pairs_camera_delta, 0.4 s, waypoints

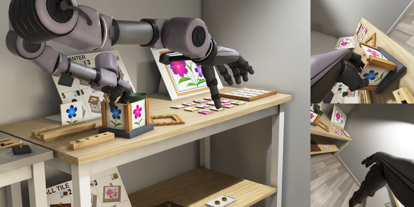R 172 -29 1171, 38 85 37, 44 -51 74, 96, tips 15 -12 123, 26 105 124, 5 106 125, -16 106 122, -40 102 103. L -144 6 1796, -28 79 54, -62 28 -73, 26, tips 15 -26 124, 22 -68 125, 5 -67 125, -11 -40 66, -27 -38 59. Base. Camera 494, -3 -98 -21

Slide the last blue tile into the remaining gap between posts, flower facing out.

R: thumb thumb_x=+0 thumb_y=+0 thumb_z=+0 index index_x=+0 index_y=+0 index_z=+0 middle middle_x=+0 middle_y=+0 middle_z=+0 ring ring_x=+0 ring_y=+0 ring_z=+0 little little_x=+0 little_y=+0 little_z=+0 | L: position x=-9 y=-43 z=-5 rotation rx=-0.4 ry=-4.5 rz=-1.1 grip=+1 thumb thumb_x=+0 thumb_y=+0 thumb_z=+0 index index_x=+0 index_y=+0 index_z=+0 middle middle_x=+0 middle_y=+0 middle_z=+0 ring ring_x=+0 ring_y=+0 ring_z=+0 little little_x=+0 little_y=+0 little_z=+0
